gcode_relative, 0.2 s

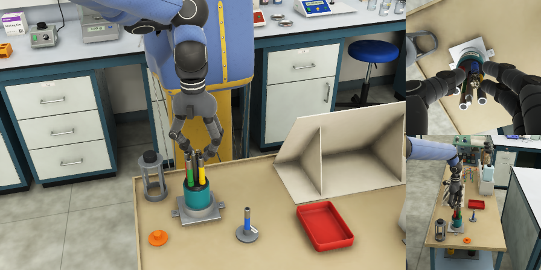R 710 -171 994, 1 0 -100, 44 90 0, 23, tips 0 -23 176, 15 22 178, -15 22 178. Camera 1529 -311 1584, -82 16 -55, 22 97 -6

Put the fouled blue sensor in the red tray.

G91 G1 X0.0 Y0.0 Z0.0 A0.0 B0.0 C0.0 S2.3
M100 (thumb) 0.0 15.7 -0.5
M100 (middle) 0.0 -13.5 -2.3
